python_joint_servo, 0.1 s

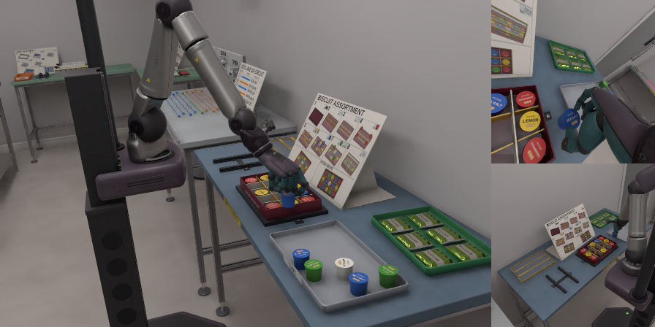R joints 41 24 -4 124 -1 -5 6, 387 -305 944, 3 1 -100, 66 -75 1, 22, tips 17 21 107, 17 71 108, 6 45 65, -10 42 57, -22 41 52. Torso joints 711. Base. Camera -22 -1389 1460, 25 91 -34, 95 -29 -7
arm.servo_j([0.715, 0.419, -0.072, 2.159, -0.026, -0.095, 0.107])
arm.gripper.move(0.022)
arm.move_thumb(0.017, 0.021, 0.107)
arm.move_index(0.017, 0.071, 0.108)
arm.move_middle(0.006, 0.045, 0.065)
arm.move_ring(-0.010, 0.042, 0.057)
arm.move_little(-0.022, 0.041, 0.052)
torso.move(0.711)
base.move(0.000, 0.000, 0.000)

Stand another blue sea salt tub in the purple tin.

arm.servo_j([0.282, 0.381, -0.315, 2.258, 0.171, -0.126, 0.106])
arm.gripper.move(0.007)
arm.move_thumb(0.017, 0.024, 0.106)
arm.move_index(0.018, 0.067, 0.106)
arm.move_middle(0.006, 0.045, 0.064)
arm.move_little(-0.021, 0.041, 0.052)
